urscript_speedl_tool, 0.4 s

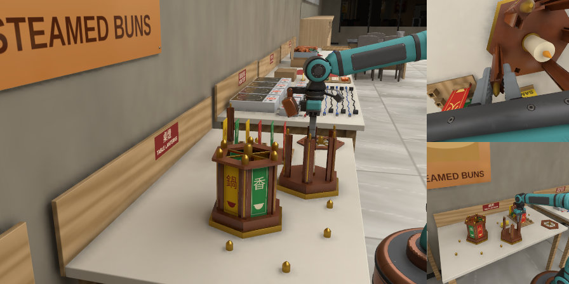R 349 409 1440, 0 100 0, -28 0 -96, 17. Camera 580, 0 29 96, 100 0 0

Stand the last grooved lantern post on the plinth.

speedl(in_tool([0.000, 0.001, -0.002, 0.00, 0.00, 0.00]), a=5)
rq_move(185)
